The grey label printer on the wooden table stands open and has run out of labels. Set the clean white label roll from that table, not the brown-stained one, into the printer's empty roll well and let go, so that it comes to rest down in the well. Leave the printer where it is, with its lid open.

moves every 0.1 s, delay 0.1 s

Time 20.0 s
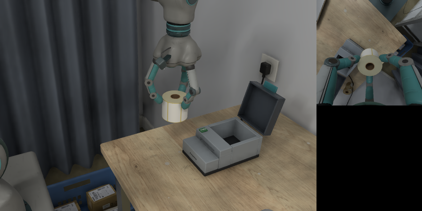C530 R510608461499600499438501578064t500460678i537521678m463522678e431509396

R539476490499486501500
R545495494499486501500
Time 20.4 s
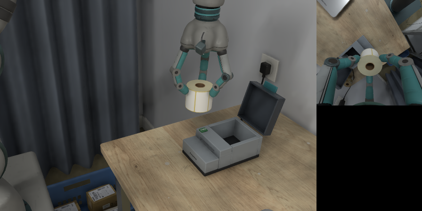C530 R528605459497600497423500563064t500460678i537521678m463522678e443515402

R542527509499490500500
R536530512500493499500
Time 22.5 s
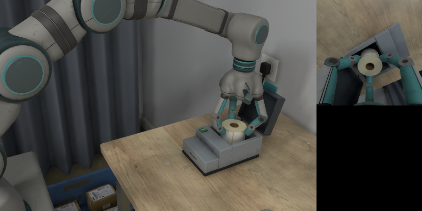C530 R551640467498600496416501554064t500461678i537522678m463523678e464538418

hold
R500500500
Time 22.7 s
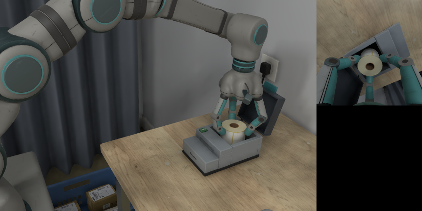C530 R551640467498600496416501554064t500461678i537522678m463523678e464537418

Rt500518494i476488490m525487490
R500501500t500506498i491496497m509495497
Rt500499500i501500500m499500500
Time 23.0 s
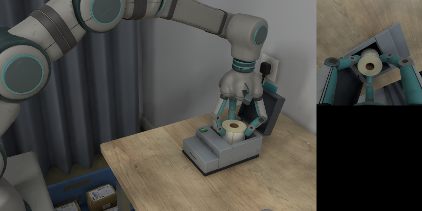C530 R552640467498600496416501554065t500460678i537522678m463523679e465538418

Rt500497500i503501500m498501500
R500497500t500496500i503502500m497502500
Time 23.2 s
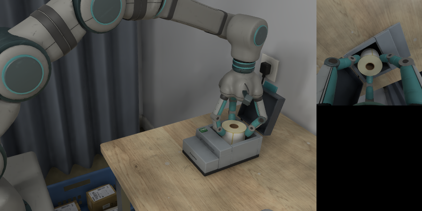C530 R551640467498600496416501554069t500458678i539523678m461524679e465538418

R500491500
R499484499t500497500i500501500m499500500
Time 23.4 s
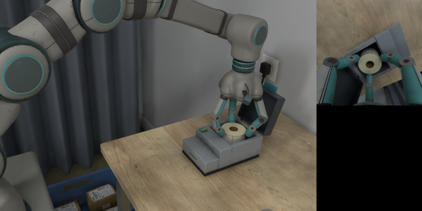C530 R552639467498600496416501554072t500457678i540524678m460524679e464537418

R497475498t500497500i500500501
R494467497m500499500
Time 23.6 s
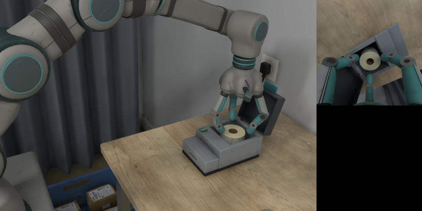C530 R551634466498600496416501554074t500454678i541524679m459524679e463535417

R490461495t500498500i501500500
R486460493m499500500
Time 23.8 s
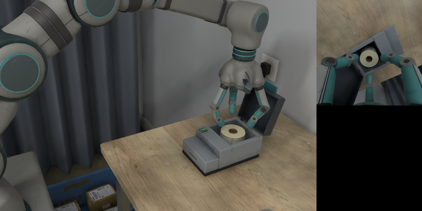C530 R549625465499600496416501554075t500453679i541524679m459524679e460531414

R484465492
R484473492
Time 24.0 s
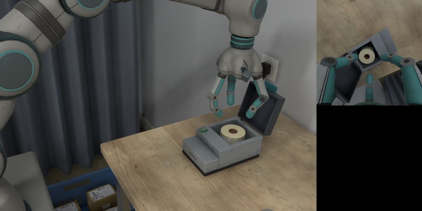C530 R546619464499600496416501554076t500453679i541524679m459524679e456526412

R487482493
R492489496
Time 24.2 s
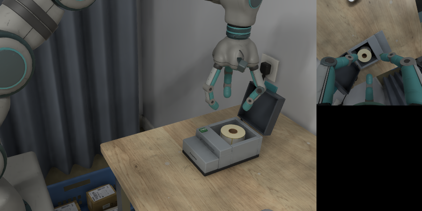C530 R543613462499600496416501554076t500452679i541524679m459524679e453523409

R496496498
hold
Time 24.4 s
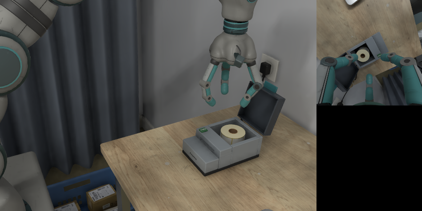C530 R542612462499600496416501554076t500452679i541524679m459524679e453522409

hold
hold
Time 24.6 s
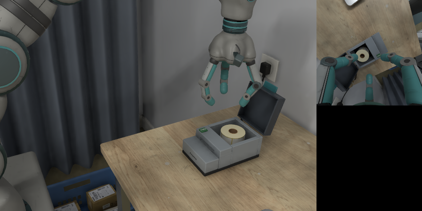C530 R542612461498600496416501554076t500452679i541524679m459524679e453523409

hold
hold
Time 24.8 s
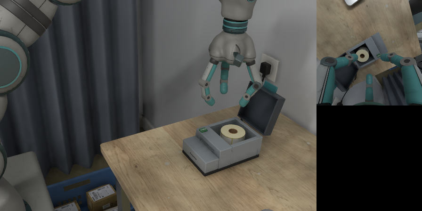C530 R542612462498600496416501554076t500452679i541524679m459524679e453523409

hold
hold
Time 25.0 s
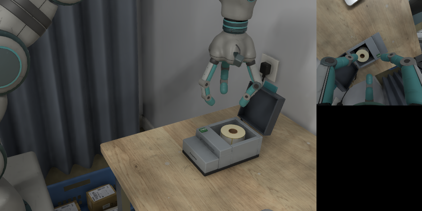C530 R542612462498600496416501554076t500452679i541524679m459524679e453523409

hold
hold
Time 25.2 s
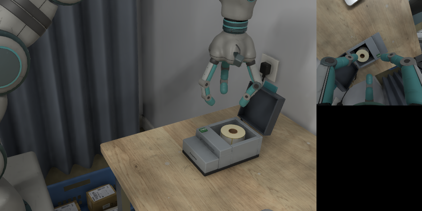C530 R542612462498600496416501554076t500452679i541524679m459524679e453523409

done
